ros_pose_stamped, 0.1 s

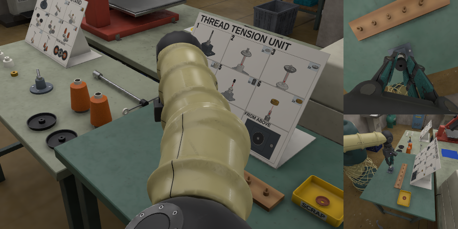R 686 -213 107, 1 0 -100, -59 -81 -1, 24. Camera 250 -683 620, 56 63 -54, 75 -67 0
pose: {position: {x: 0.6864, y: -0.2132, z: 0.1070}, orientation: {x: -0.952, y: 0.308, z: -0.002, w: 0.003}}
gripper: {position: 0.0242}

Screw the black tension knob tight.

pose: {position: {x: 0.6859, y: -0.2130, z: 0.1066}, orientation: {x: -0.858, y: 0.514, z: 0.001, w: 0.004}}
gripper: {position: 0.0132}
